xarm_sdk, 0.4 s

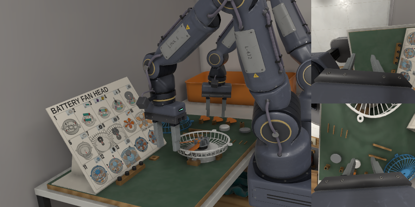R 438 -240 105, 10 3 -99, 91 41 10, 47. L 342 260 184, 0 0 -100, 99 -15 0, 47. Base. Camera -223 1109 590, 55 -79 -27, -83 -54 -11
right.set_servo_cartesian([438.1, -240.0, 104.6, 174.1, 0.7, 114.0])
right.set_gripper_position(360)
left.set_servo_cartesian([342.4, 259.8, 184.4, 179.9, -0.1, 81.4])
left.set_gripper_position(363)
base.move(0.0, 0.0, 0.0)

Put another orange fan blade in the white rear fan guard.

right.set_servo_cartesian([434.1, -353.9, 89.1, 170.8, 0.4, 80.5])
left.set_servo_cartesian([342.4, 259.5, 184.5, 179.9, -0.1, 81.4])
base.move(0.0, -0.1, 0.0)
